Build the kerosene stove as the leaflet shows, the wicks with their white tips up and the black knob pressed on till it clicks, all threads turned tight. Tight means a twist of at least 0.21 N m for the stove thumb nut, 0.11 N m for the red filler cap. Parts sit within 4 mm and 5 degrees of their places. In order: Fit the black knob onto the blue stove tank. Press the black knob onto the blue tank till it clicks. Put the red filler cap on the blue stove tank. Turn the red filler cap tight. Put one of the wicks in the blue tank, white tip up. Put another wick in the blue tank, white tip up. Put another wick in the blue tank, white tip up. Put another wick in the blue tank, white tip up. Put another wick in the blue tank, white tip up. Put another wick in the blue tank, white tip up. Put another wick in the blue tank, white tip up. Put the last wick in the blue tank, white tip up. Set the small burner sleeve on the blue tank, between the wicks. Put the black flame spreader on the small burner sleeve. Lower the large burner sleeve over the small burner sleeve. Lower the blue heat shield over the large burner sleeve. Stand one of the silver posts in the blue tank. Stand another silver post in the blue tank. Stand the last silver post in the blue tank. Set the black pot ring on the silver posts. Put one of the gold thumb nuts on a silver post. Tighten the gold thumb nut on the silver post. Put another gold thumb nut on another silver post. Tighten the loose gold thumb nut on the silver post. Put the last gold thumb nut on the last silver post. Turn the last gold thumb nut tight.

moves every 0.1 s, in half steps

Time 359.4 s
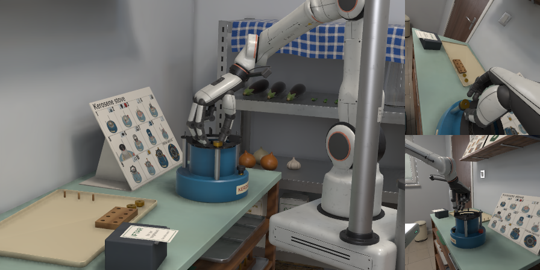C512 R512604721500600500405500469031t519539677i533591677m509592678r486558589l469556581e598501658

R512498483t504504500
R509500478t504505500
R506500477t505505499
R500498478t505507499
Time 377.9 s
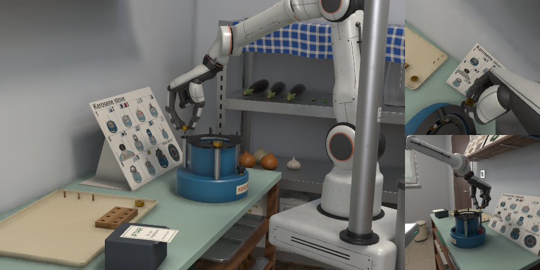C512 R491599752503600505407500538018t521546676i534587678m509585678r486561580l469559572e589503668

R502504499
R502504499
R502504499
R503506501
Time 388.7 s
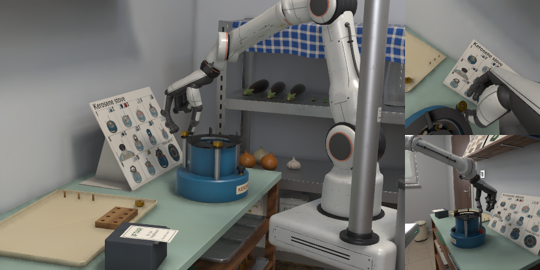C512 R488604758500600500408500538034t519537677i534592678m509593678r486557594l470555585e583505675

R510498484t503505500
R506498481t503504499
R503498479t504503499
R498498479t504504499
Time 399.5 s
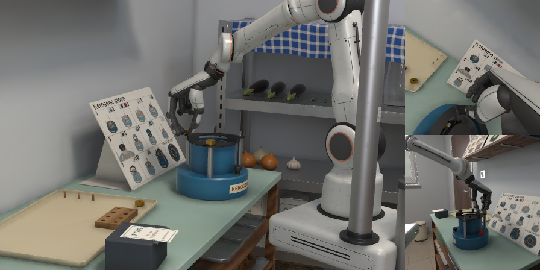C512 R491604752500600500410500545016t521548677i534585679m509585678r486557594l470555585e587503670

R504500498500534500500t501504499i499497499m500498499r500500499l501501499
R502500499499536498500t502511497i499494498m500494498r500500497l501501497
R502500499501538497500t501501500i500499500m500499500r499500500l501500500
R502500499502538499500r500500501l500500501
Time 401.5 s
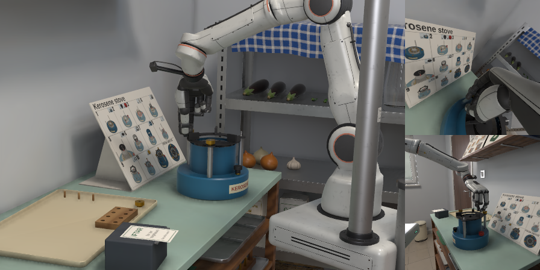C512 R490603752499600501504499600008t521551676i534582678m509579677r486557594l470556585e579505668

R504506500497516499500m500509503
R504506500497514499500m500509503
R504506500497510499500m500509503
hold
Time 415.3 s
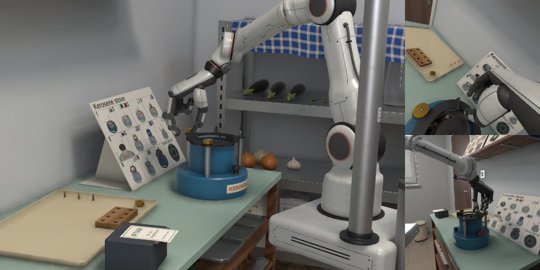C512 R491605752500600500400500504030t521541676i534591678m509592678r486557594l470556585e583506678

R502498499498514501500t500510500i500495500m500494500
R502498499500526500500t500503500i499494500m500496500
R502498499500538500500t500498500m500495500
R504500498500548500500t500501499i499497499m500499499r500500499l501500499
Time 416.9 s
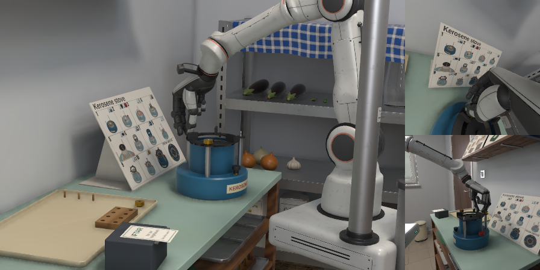C512 R491604752500600499450500586011t521550677i533582678m509582678r486557594l469556584e588503665

R503502501499516498500
R503502501499516498500
R504502500499526498500t501500500
R506502499499542498500t501501500
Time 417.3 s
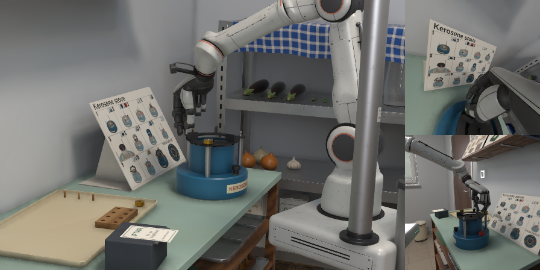C512 R491604752500600499463501593012t521549677i533582678m509582678r486557594l469556584e586503666

R505502502502534499500
R505504502502516499500t500501500
R507504501499504498500
Rm500503501
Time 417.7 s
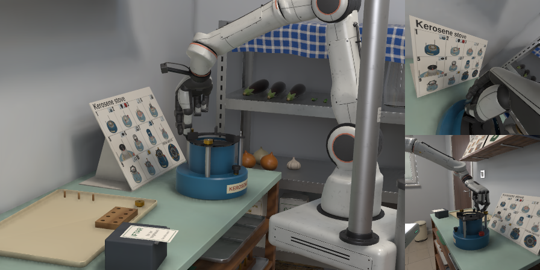C512 R490604752499600500478500598010t522550677i533582678m509580677r486557594l469556584e584503666

R503498501500500500500
hold
Rm500504502
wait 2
R503498501
Rm500504502
hold
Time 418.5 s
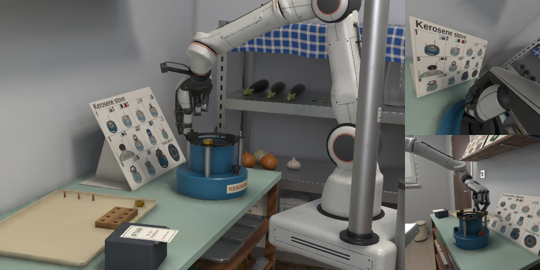C512 R490603752499600500478499598011t522550677i533582678m509582678r486557594l469556584e584503666

Rm500504501
R503502501500498500500t500497500i500503500m500508501
R505504502499496498500t500491500i500509500m499515501
R507506501497492499500i500509500m500518501
R506504504498488501500m500519502
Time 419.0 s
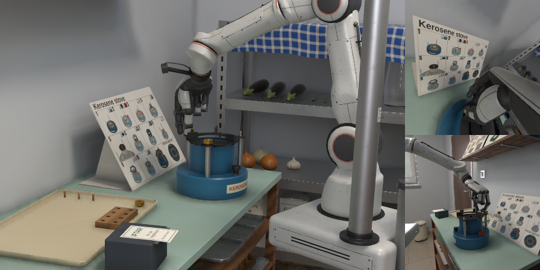C512 R491604751500600500475500597021t522545677i533590678m508584675r486557594l469556584e585503666

R506504504500488500500t499496500m500519504
Rt499495500m500518505
Rt498494500m500518505
Rt498493501m500518506
Rt498492501m501519506
R505506506t499499501i500495500m501508505
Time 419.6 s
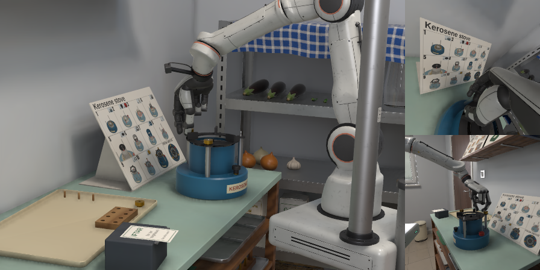C512 R491603751500600500470499595024t522545676i533592678m508589675r486557594l469556584e586503665

Rt499501501i500494500m501498504
Ri500494500m500494503
Rt500504500i500494500m500499502
Rt500504500m500498501
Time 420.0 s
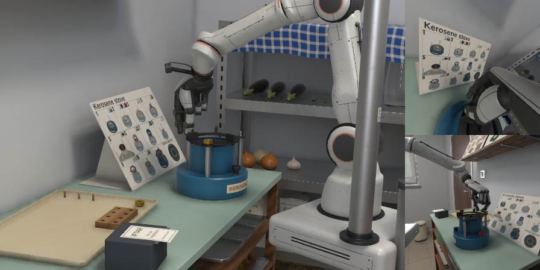C512 R491603752500600501470499595016t522546676i533585678m509582677r486557594l469556584e586503666

Rt500504500m500500501
Rt500501500i500498500
Rt500507498i499496498m499497499r500501498l501500498
R504504500497506499500t500501500i500500499m500501501r500500501l501500500
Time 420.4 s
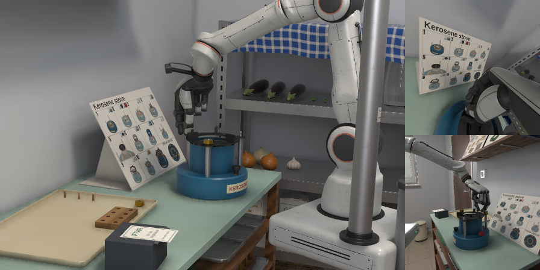C512 R491604752500600500470500595006t522552676i533579677m509580676r486557593l470556583e586503666

R504504500497518499500i500502500r500500501
R504504500497532499500i501503501m500504502
R506504499499544498500
R506504499499550498500
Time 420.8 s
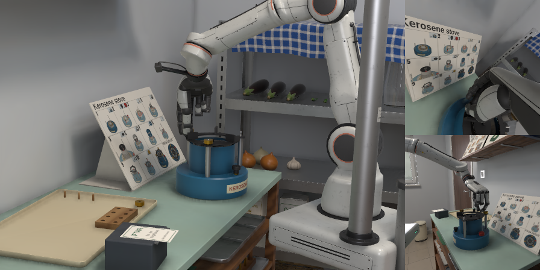C512 R491604752500600500496500600009t522551676i534582678m509581677r486557594l470556584e582504667

R504504498499552498500m500504502
R500502500499552498500
R502504499499552498500m500502501
R502502499499552498500
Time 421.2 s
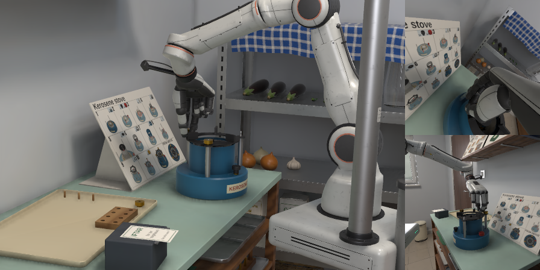C512 R491604752499600501535500594011t522551676i534582678m509584679r486557594l470556584e573507671

R501502497496550497500
R499502498496552497500
R499502498499552498500m500500499
R501502497499552498500m500499499
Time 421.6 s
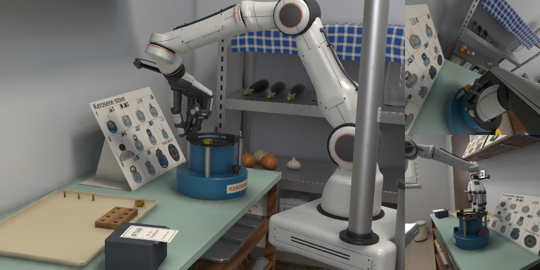C512 R491604752500600500568500573011t522551676i534582678m509584678r486557594l470556584e562512676

R502500499497552499500
R500500500497544499500m500499500
R502500499499522498500m500499500
hold
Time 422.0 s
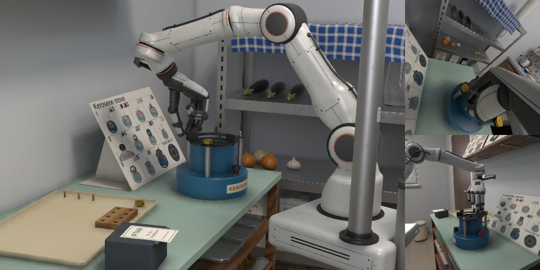C512 R491604752500600500584500554010t522551676i534582678m509583678r486557594l470556584e555518681

R502500499498500501500
R502500499
hold
Rt500495500i500506500m500505500
R502500499500496500500t500490500i500512500m500510500
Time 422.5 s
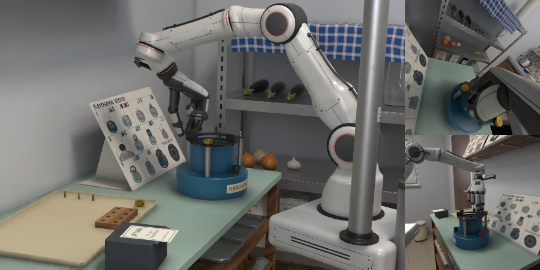C512 R491604752500600500584500554012t522550676i534583678m509583678r486557594l470556584e555518681

R504500500500480500500i500513500
R505500502501450502500i500512501
R505500502501428502500
R502498504501420502500
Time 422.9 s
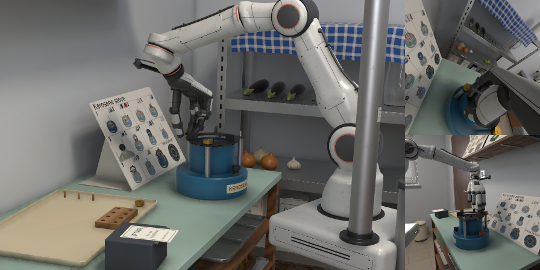C512 R492604751501600499562500578030t522541676i531593677m509592678r486557594l470556584e563512676

R498500505501416502500i501506501
R498500505502416504500i502507502
R500502504500418504500
R504502503499418503500t497500500i503506502
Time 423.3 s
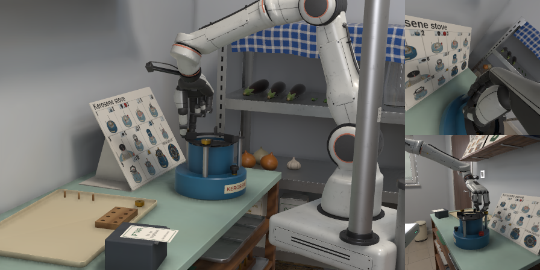C512 R491604752501600499504501600027t526544676i533597678m507587676r486557594l470556584e578505669

R501502502500422504500t494497501i502502501
R500506500500434504500t495494501i501496500m502510504
R502506499499444503500t495493502i499494499m502511505
R502506499499450503500t496492501i499494499m502513505
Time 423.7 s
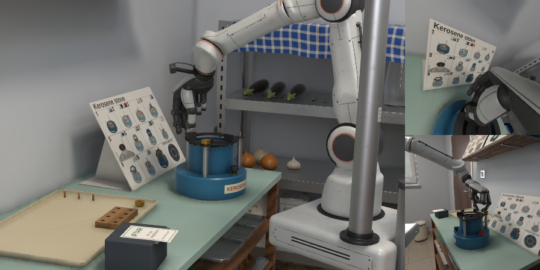C512 R491604752501600500455501589024t521546676i534595679m509587676r486557594l470556584e587503665

R504506500499454503500t497491501m501512504
R506502499497460504500t499490502m500504501
R504500498498462505500t500490502m499497499
R504500498500462504500m499495498
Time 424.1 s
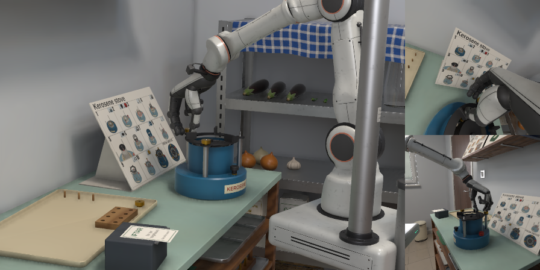C512 R491604752501600500429501570032t519542677i534592678m510597680r486557594l470556584e588503666

R504500498499462503500t501492501m499495498
R504500498499460503500t501493501
R502498499499460503500t502495501
R502498499499460503500t502497500
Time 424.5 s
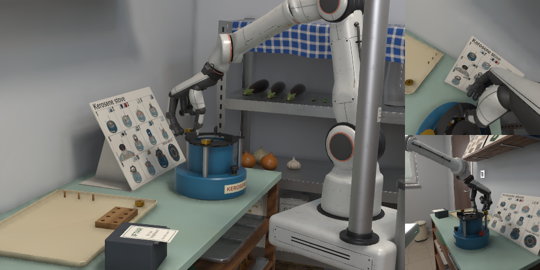C512 R491605752501600500411501546036t520535678i534592678m509592678r486557594l470556584e588503669

R500496500499456503500t502502499
R500496500499448503500t501505499
R501496502499446503500t500505499
R501498502497462504500t500504500
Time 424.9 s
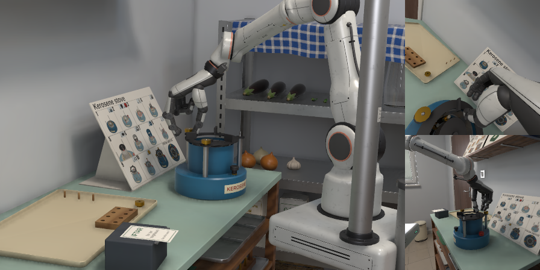C512 R491604752501600501401501511032t521539677i534592678m509592678r486557594l470556584e584505676

hold
hold
hold
hold
hold
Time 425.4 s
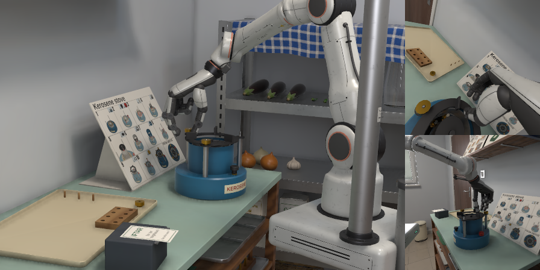C512 R491604752500600500400500504030t521541677i534592678m509592678r486557594l470556584e583506678

R502482499t500499500i500501500m500501500
R502466499
R504458503
R504462509
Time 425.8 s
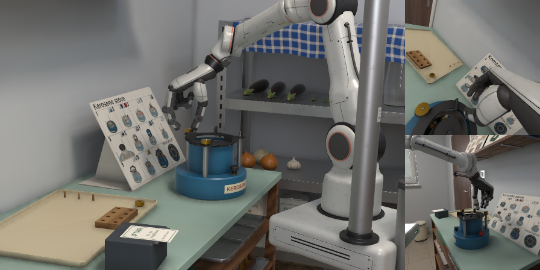C512 R491599752500600500400500504032t521540677i534593678m509593678r486557594l470556584e584505677

R507474523
R511488535
R512504543
R512512541
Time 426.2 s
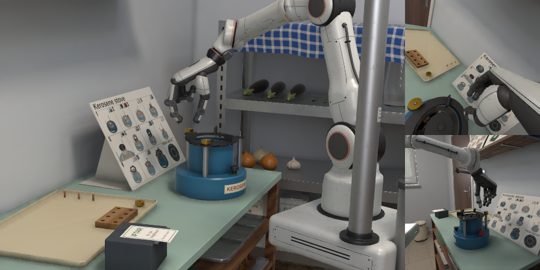C512 R493596759500600500400500504032t521540677i534593678m509593678r486557594l470556584e583507680

R508518530
R505520515502500499500
R503512505
hold
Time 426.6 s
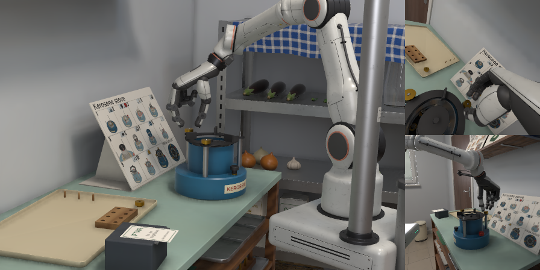C512 R494600764500600499400500504032t521540677i534593678m509593678r486557594l470556584e582508684

hold
hold
hold
R502510499
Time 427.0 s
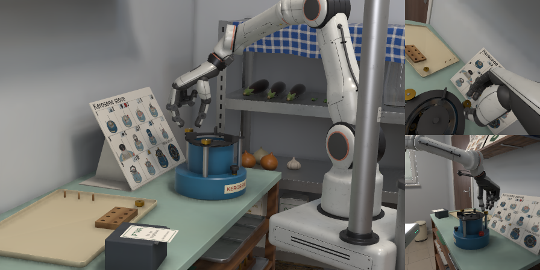C512 R494600764500600500400500504032t521540677i534593678m509593678r486557594l470556584e582508684

R502520499
R502522499
R504518498
hold
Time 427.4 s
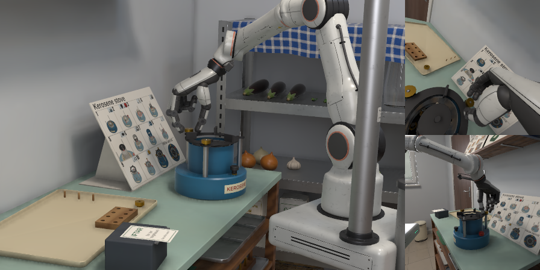C512 R494605764500600500400500504032t521540677i534593678m509593678r486557594l470556584e581509685

R502502499
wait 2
Rt500506500i500494500m500495500
Rt500511500i500489500m500489500
Rt500507498i500497499m500498499r500500499
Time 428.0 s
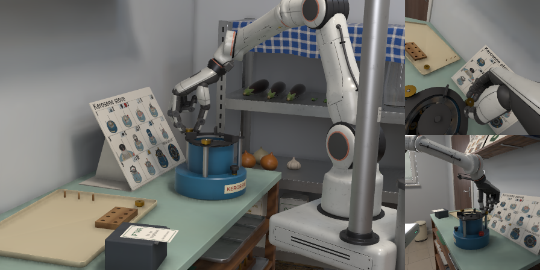C512 R494605764501600500400501504020t522546677i534587679m509587678r486557594l470556584e581509685

Rt501514496i499494498m500495498r500500496l500501497
Rt502521493i498491496m500493496l501500496
Rt502522493m499491496r500500496l501501496
Ri498490497m499491497r500500496l501501496
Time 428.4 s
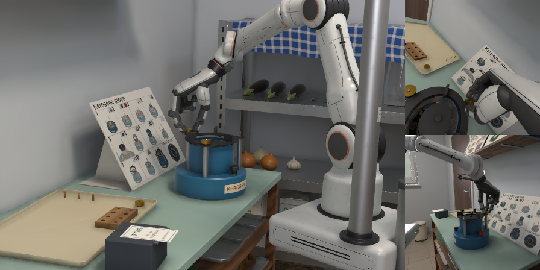C512 R494605764501600500400501504017t521548676i534586677m508586676r486557589l470556580e581509685

R499498498i498489497r500500496
R499496498499504503500r500501496l500501497
R499496498499514503500r500501496l500501497
R499496498501526502500
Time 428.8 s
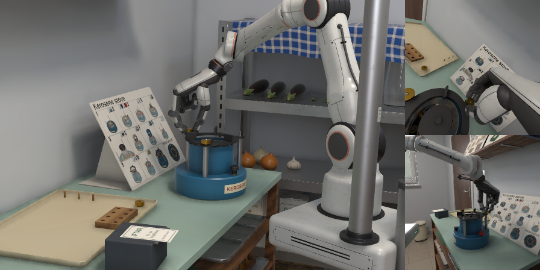C512 R494605764500600499401500511016t520548676i534585678m508585677r486558584l470558576e581508684

R499498498500536500500t503521493r499501496l500501497
R500498500500542500500
R500498500502544499500
R500498500502546499500t507521493i498491497r500502498l500501498
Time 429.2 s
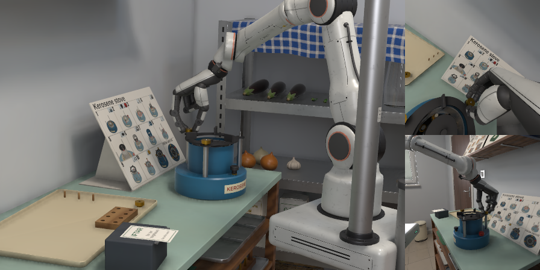C512 R494605764500600499409500541016t517548676i534585678m508586677r486558581l469559573e584506678

R503500501502546499500
R503500501502544499500
R503500501502542499500
R503500501502540499500t510521494m500490496r499501499
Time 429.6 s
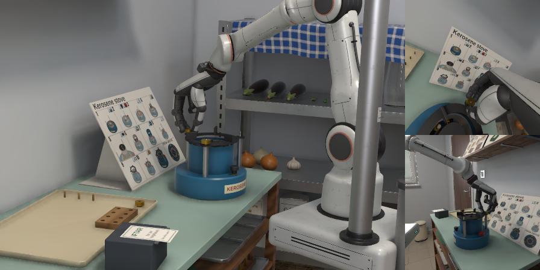C512 R494605763499600499427500568016t516548675i534585678m508587677r486560580l469560572e586504672

R504500503502528499500
hold
Rt512521493r500501500
hold
hold
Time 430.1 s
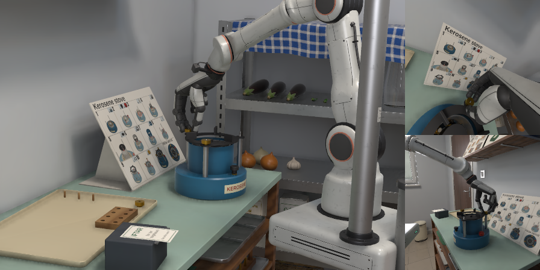C512 R494604764499600500432500574016t518548676i534586678m509586677r486561579l469560572e586504671

R502500499499512498500i497489496m500492496
R499500498499526498500
R499500498501536497500
R501500497502542499500t512521493i497488496
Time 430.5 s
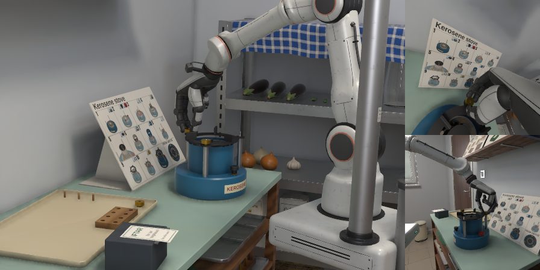C512 R494604764500600500445500583016t517549675i534587678m509584676r486561579l469560572e585504670

R499500498500546500500
R500500500499548498500
R500500500501548497500t515521493m499494498
R500500500501546497500
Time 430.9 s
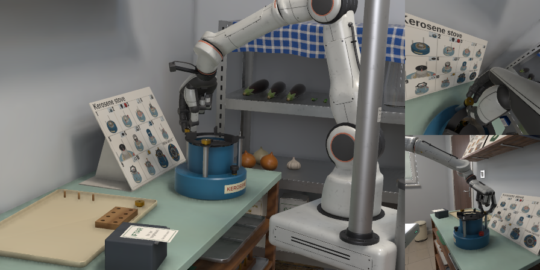C512 R494604764499600500476500597015t516548675i534587678m509583676r486561579l469560572e582504670

R500500500501532497500t516522493i497487495m499495498
R500500500501514497500
Rt518522493m500496498
hold
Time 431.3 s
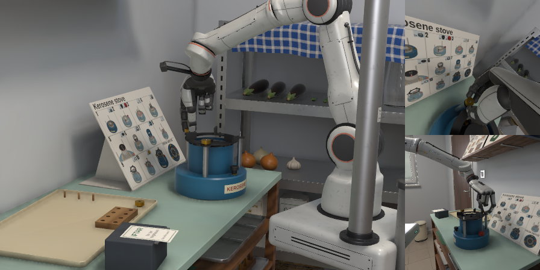C512 R494604764500600500490500599015t516548675i534587678m508583676r486561579l469560572e580505671

R503498501500500500500
hold
Rt507522493i497487496
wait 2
R503498501t503511497i498493498m500498499
Rt500500499i500500499m500499500
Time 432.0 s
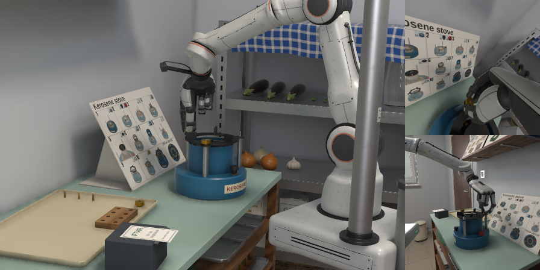C512 R493604763500600500489500599016t525548676i534587678m508584676r486561579l469560572e580505671

Rt500499500i500501500m500501500
Rt501499500i500502500m500502500
Rt501499500i500502500m500503500
Rt501499500i500503500m500503500
